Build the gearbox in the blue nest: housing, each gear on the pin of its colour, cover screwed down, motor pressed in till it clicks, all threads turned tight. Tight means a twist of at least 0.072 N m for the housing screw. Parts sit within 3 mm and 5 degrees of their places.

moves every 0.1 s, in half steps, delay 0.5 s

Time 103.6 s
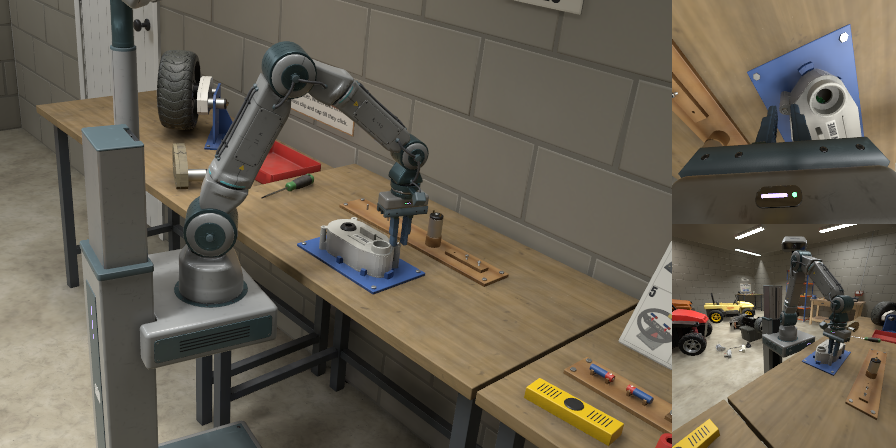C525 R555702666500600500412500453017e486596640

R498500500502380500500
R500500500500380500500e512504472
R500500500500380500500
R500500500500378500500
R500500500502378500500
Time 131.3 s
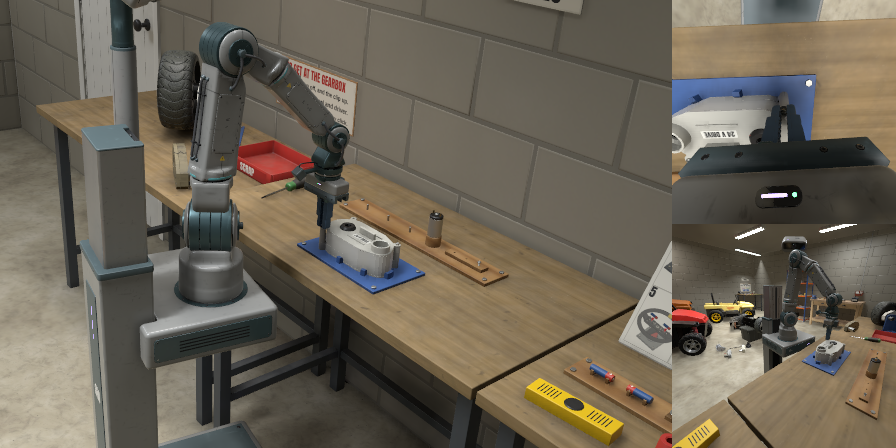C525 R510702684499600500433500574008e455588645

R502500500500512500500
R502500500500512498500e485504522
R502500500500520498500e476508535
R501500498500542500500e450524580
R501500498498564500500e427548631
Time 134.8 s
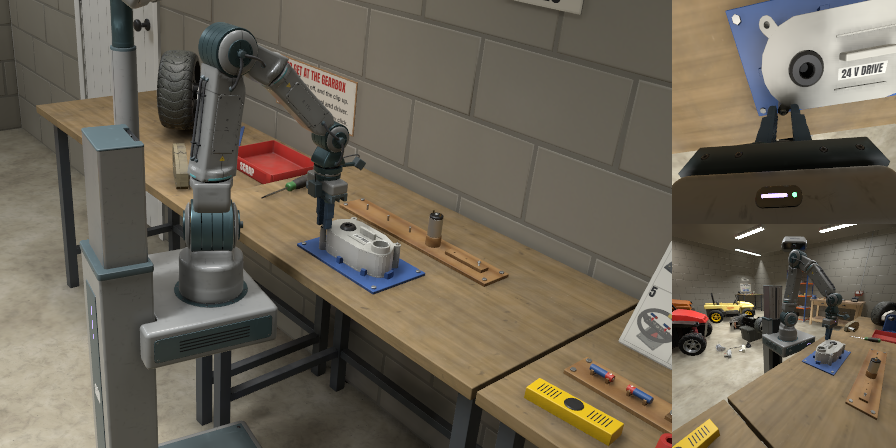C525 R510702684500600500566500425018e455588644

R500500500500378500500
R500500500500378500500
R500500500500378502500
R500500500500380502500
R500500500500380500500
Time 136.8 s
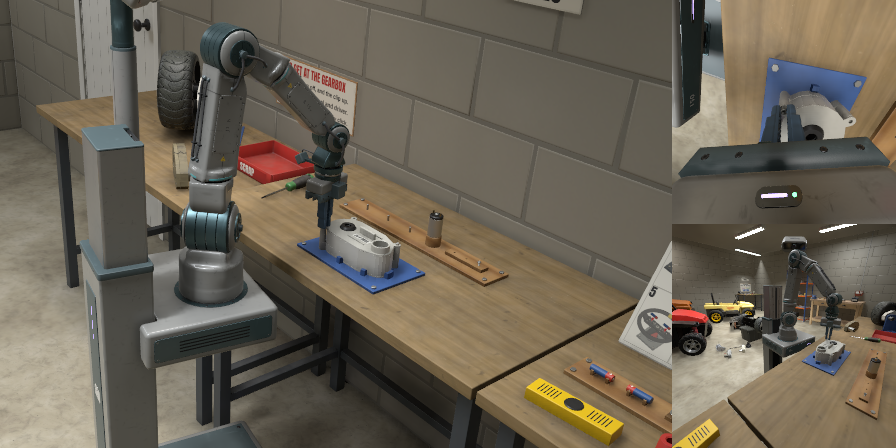C525 R510702684500600500565500576008e455588644

R502498500500620498500
R502500500500620498500
R502500500500622498500
R502500500500622498500
R504498499500622498500
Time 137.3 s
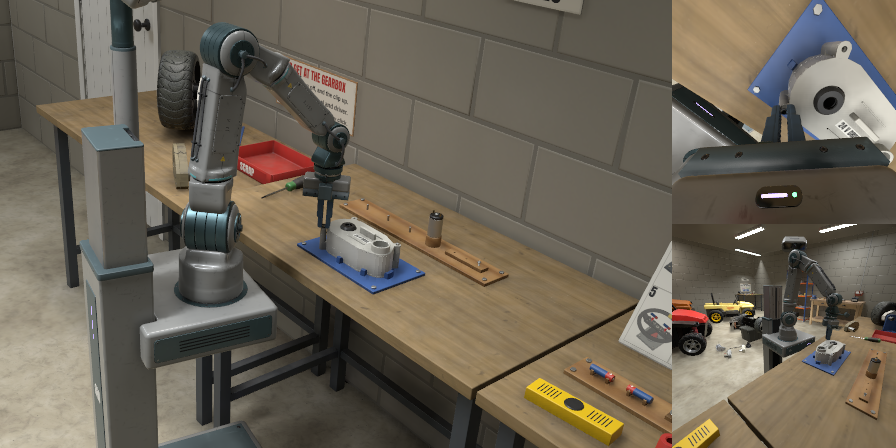C525 R510702684500600500598500481008e455588644

R504498499500620498500
R503500497500620498500
R503500497500622498500
R503500497500622498500
R503500497500622498500
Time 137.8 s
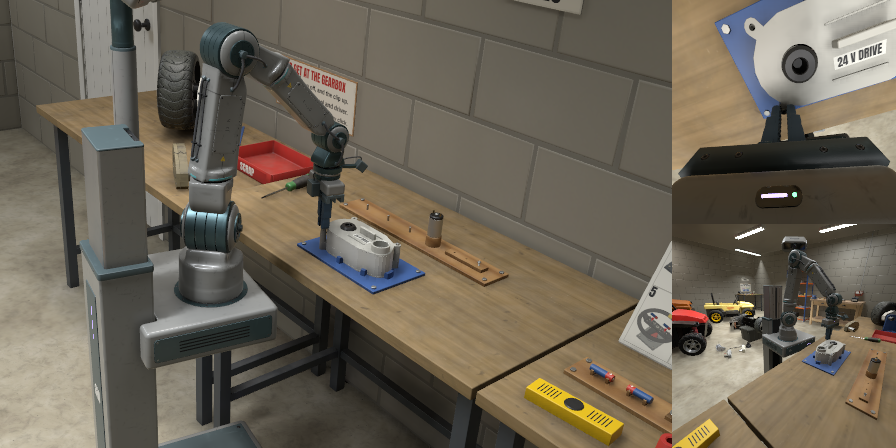C525 R510702684500600500533500406008e455588643

R503500497500620498500
R503500497500620498500e496500507
R503498497500622498500
R503500497498626499500
R503500497498626499500
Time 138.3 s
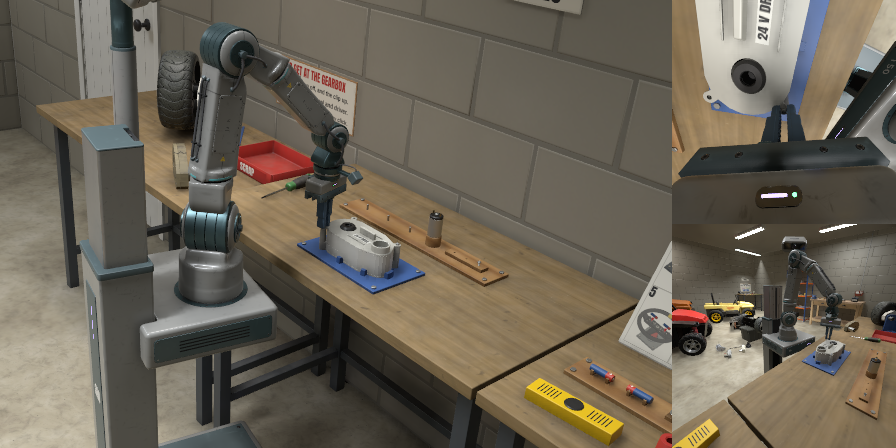C525 R510702685500600500435500424008e455588643

R503500497498614499500
R503498497500584498500
R503498497500550498500
R501500498500530500500
R502500500500526500500
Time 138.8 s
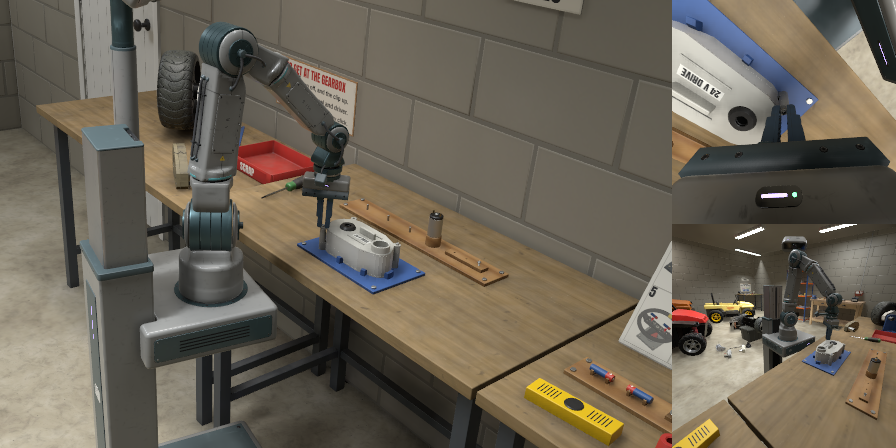C525 R510702685500600500402500519008e455588644

R501502498498526500500e490502517
R501500498498524500500e473504540
R501498498500524498500e464506546
R502498500500524498500
R502498500500526498500e470508538
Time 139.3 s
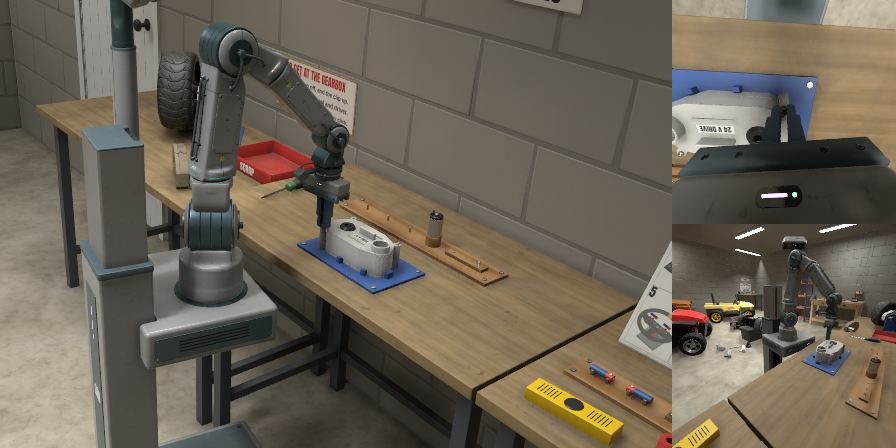C525 R510702684500600500427500569008e455588644

R502500500498538500500e457516568
R502500500498558499500e433534611
R501500498498572499500e418560652
R502500500500560498500e430566636
R502500501500532498500
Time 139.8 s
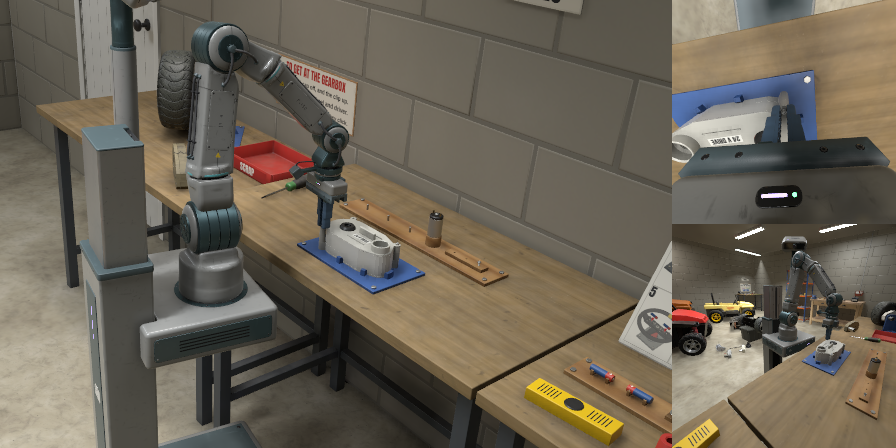C525 R510702684500600500444500583008e449589651

hold
hold
hold
R500498498500454500510e495506512
R500498498500406500500e502496493
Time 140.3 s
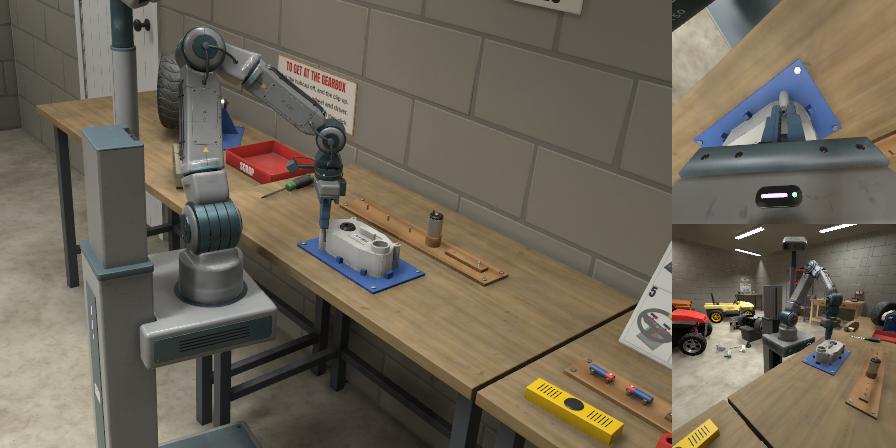C525 R510702684500600500488500599008e435598677

R500500500500380500500
R500500500500378502500
R500498498500380500500
R500498500500380500500e548462408
R500500500500380500500
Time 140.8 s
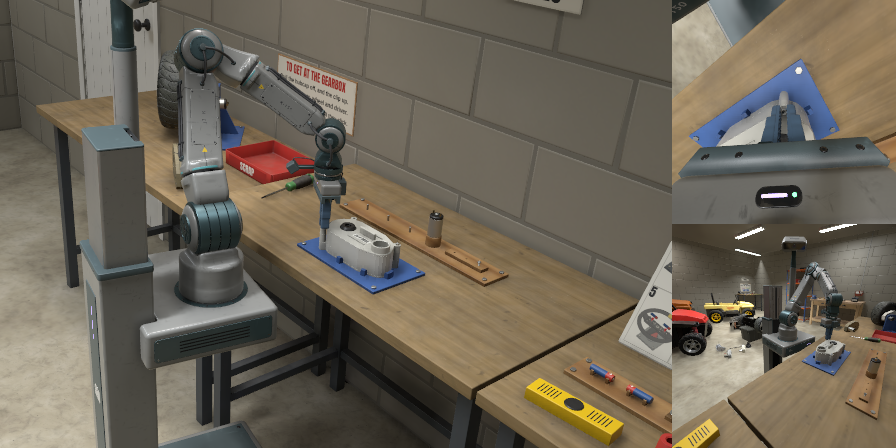C525 R510702684500600500470500596017e433601681

R502500500500380502500
R500500500500380502500
R500498500500380500500
R500500500500380500500
R500500500500380500500
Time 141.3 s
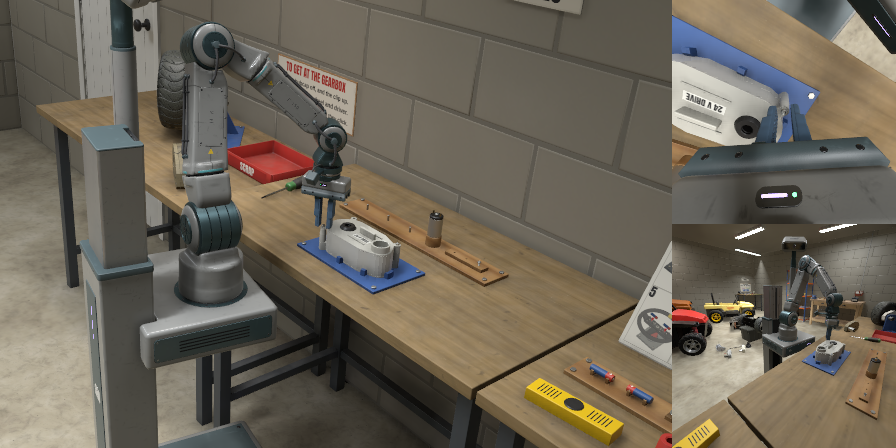C525 R510702684500600500402500522018e441592665

R500500500500380502500
R500500500500380502500
R500500498500380502500
R500500500500380500500
R500500500500378500500
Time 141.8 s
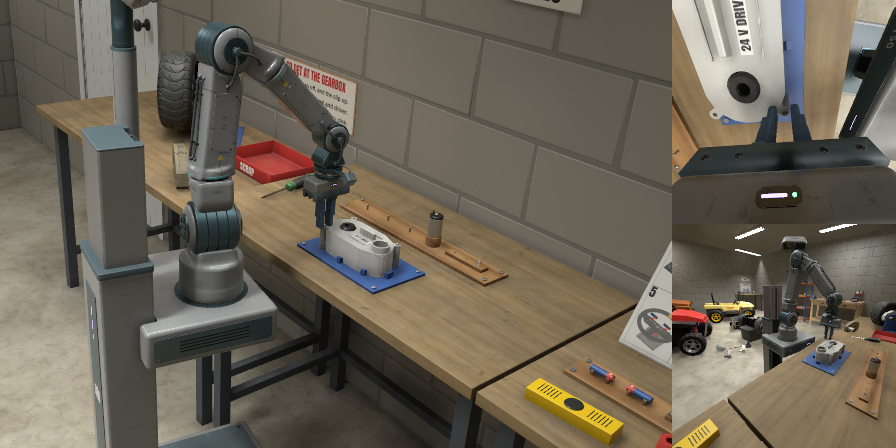C525 R510702684500600500432500426018e452588647

R500500500500378500500
R500500500500378502500
R500500500500380502500
R500500500500380500500
R500500500500380500500
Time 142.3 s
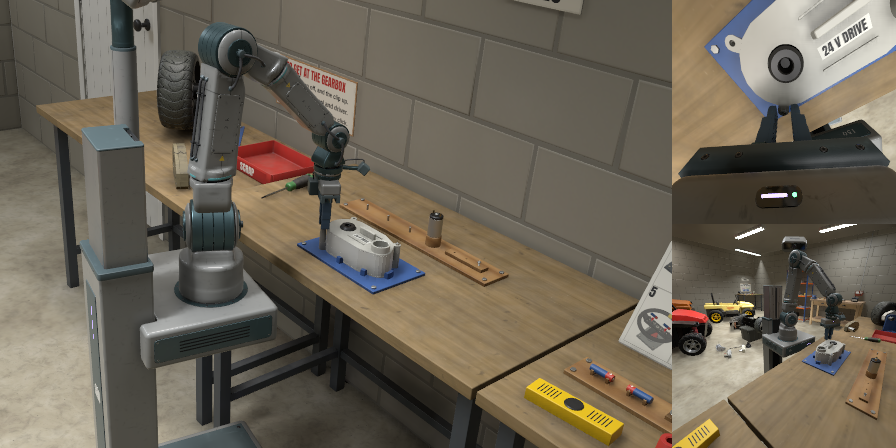C525 R510702684500600500529500404018e454588645

R500500498500378500500
R500500500500378500500
R500500500500378500500
R500498500500380500500
R500500500500380500500
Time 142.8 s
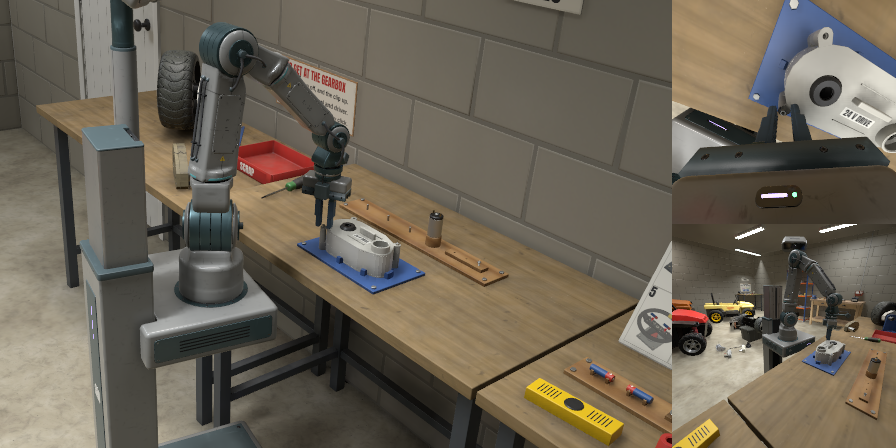C525 R510702684500600500597500478018e455588644

R500500500500380502500
R500500500500378502500
R502500500500386500500
R500500500500426500500
R500500500500468500500
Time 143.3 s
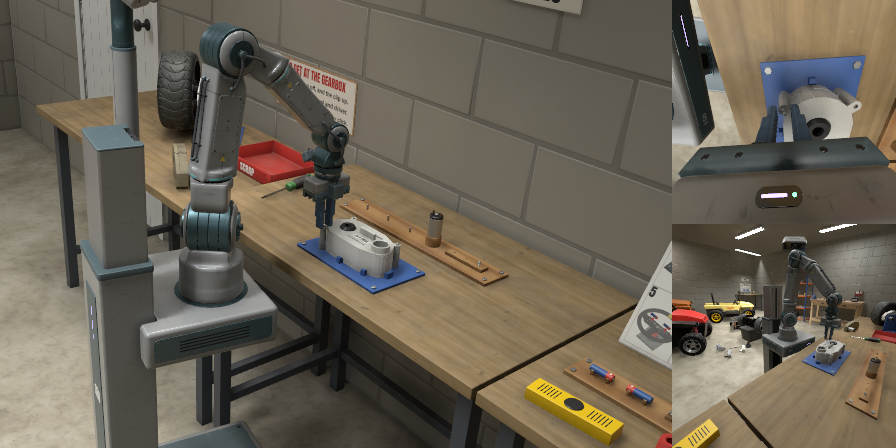C525 R510702684500600500568500573018e455588643

hold
hold
hold
R500500500500548500482
R500500500500594500500
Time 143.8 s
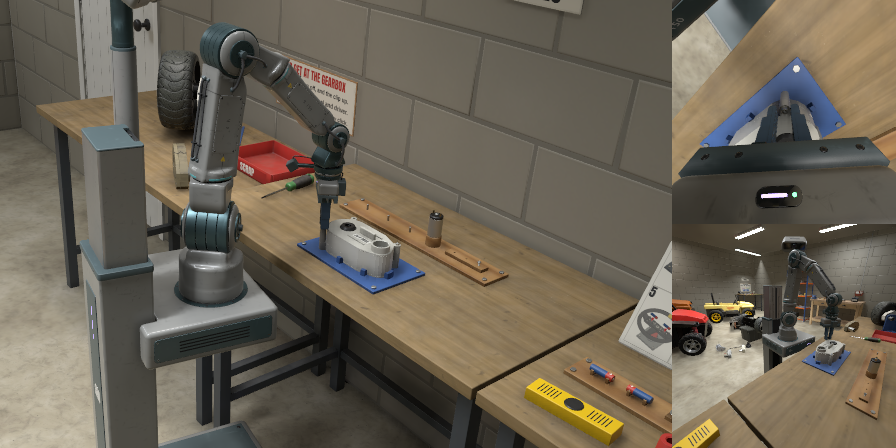C525 R510702684500600500490500599018e455588643

R500500500500620500500
R500500500500620498500
R500500500500622498500
R500500500500622500500
R500500500500622500500
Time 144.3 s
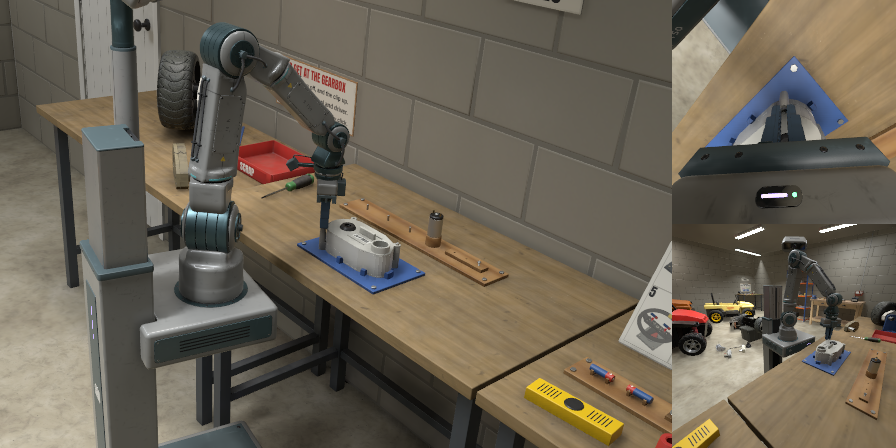C525 R510702684500600500508500600008e455588643

R502500500500620500500
R502500500500620500500
R502500500500622500500
R502500500500622498500
R502500500500622498500
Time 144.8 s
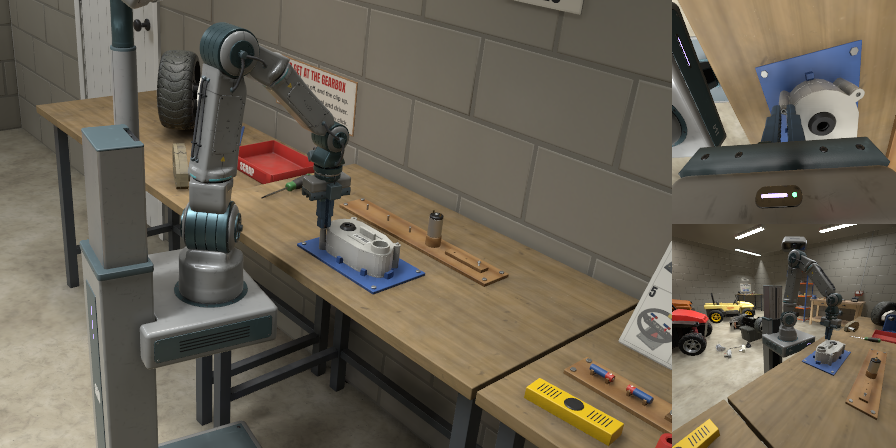C525 R510702684500600500590500543008e455588643

R502500500500620498500
R502500500500622500500
R504500499500622498500
R504500499500622498500
R503500497500620498500
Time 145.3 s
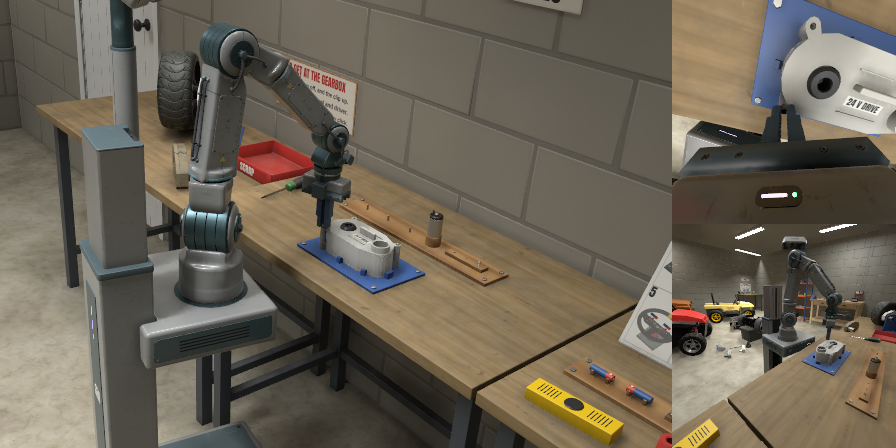C525 R510702684500600500582500443008e455588643

R503500497500620500500
R503500497500622498500
R505500497498622499500
R505500497498620499500
R503500497500620498500
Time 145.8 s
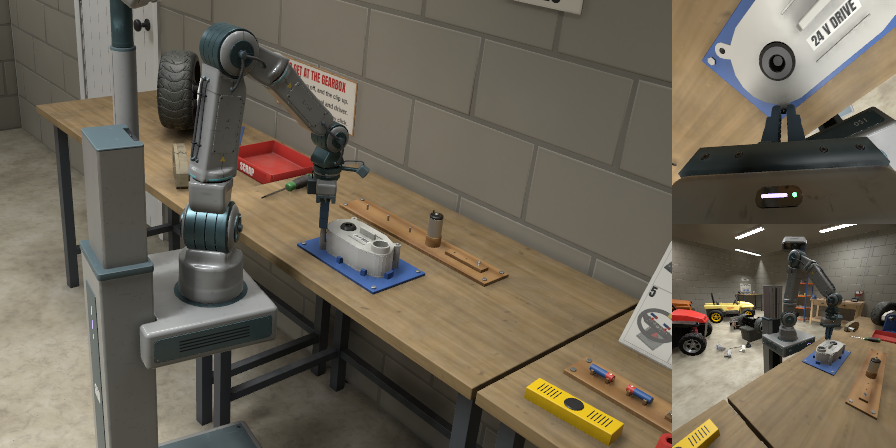C525 R510702685500600500492500400008e455588643

R503500497500622498500e495500505
R503500497500622498500
R503500497498624499500
R503500497498618499500
R503500497500586498500
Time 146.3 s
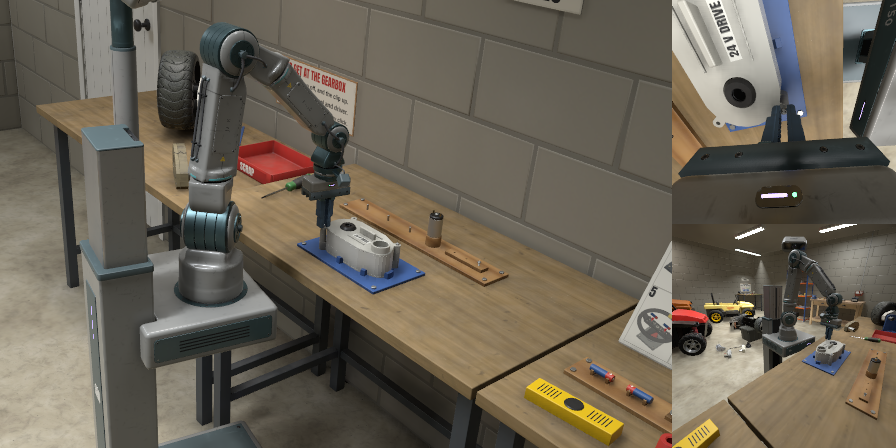C525 R510702685500600500410500457008e455588643

R503500497500552498500
R501500498500532500500
R501498498500526500500
R501502498498526500500e485502522
R501500498498526500500e468504547
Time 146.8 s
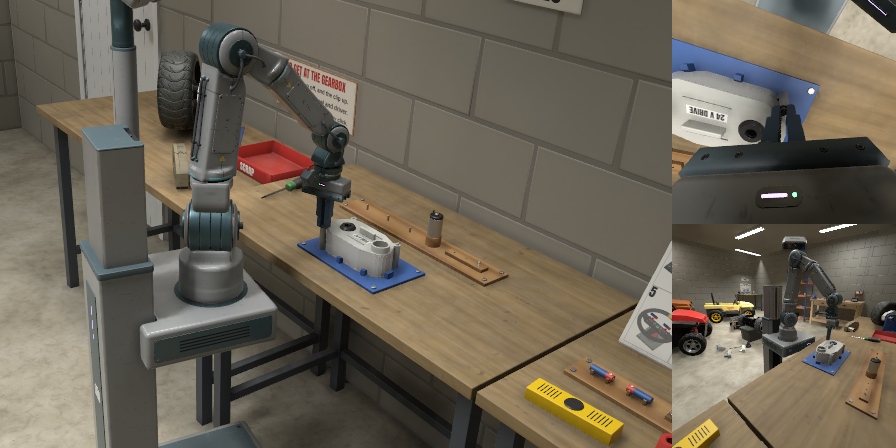C525 R510702685500600500416500554008e455588644

R502500500498526499500e459506553
R502498500500526498500e462506548
R501498498500530498500e466510547
R501500498500546498500e446522583
R501500498498564499500e426544627
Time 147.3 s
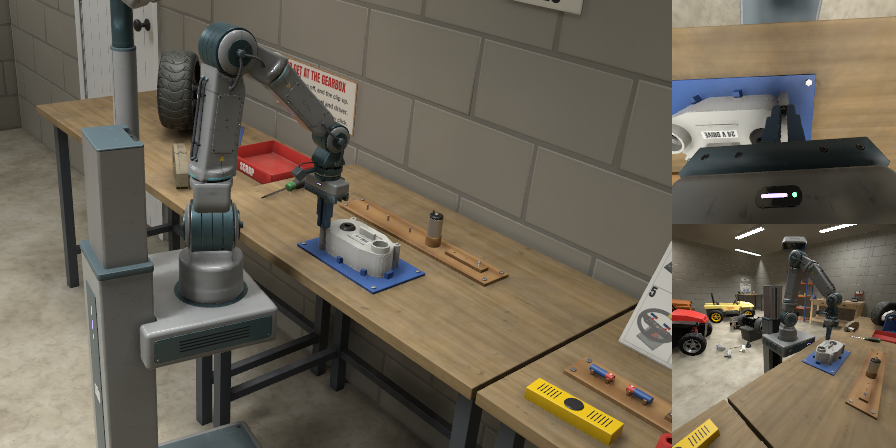C525 R510702684499600500434499575008e454588645

R502500500498572499500e419568656
R502500501500550498500e445558619
R502500501500522498500
hold
hold
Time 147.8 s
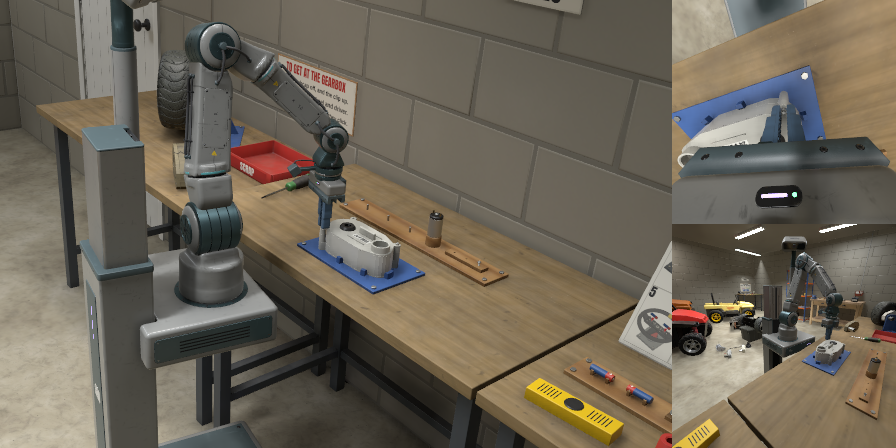C525 R510702684500600501461499592008e445591659

hold
R500500500500452500510e496508507
R500500500500406500500e503496489
R500500500500380500500
R500498498500380502500
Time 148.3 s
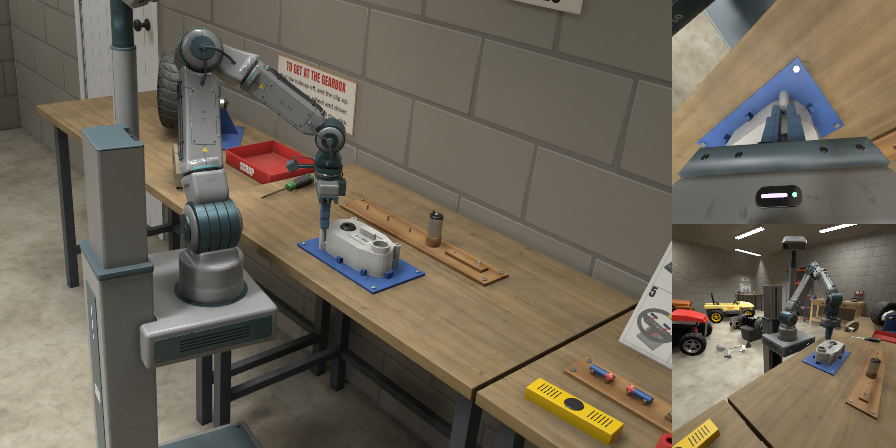C525 R510702684500600500489500599008e433600681

R500498498500380502500
R500498500500380500500e548462410
R500500500500380500500
R500500498500380500500
R500500500500380500500e552482419
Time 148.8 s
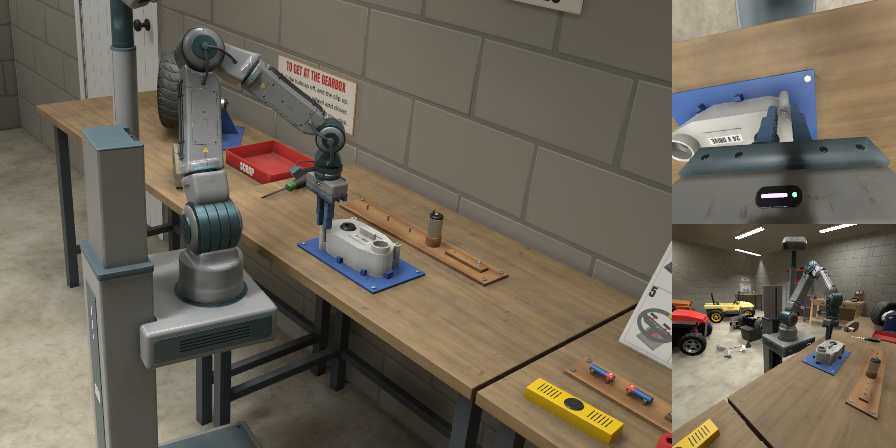C525 R510702684500600500434500575018e435599677

R500500500500380500500
R502498500500380502500
R500500500500380502500
R500500500500380500500
R500500500500380500500
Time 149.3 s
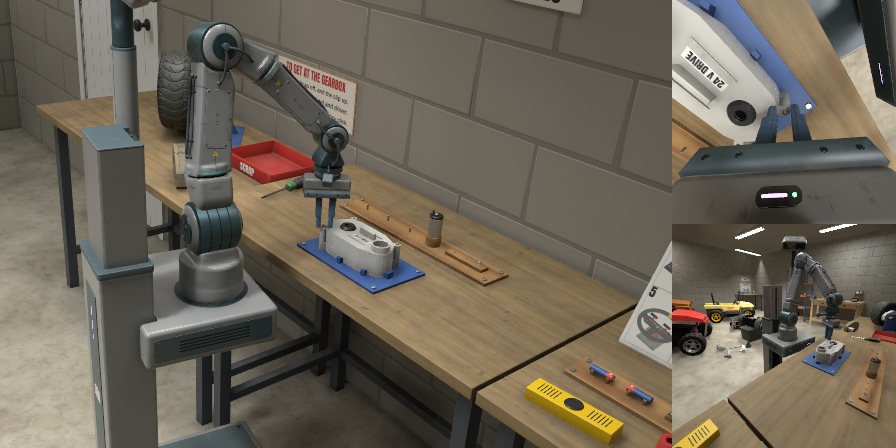C525 R510702684500600500402500480018e446590656

R500500500500378500500
R500500500500378502500
R500500498500380502500
R500500500500380500500
R500500500500380500500
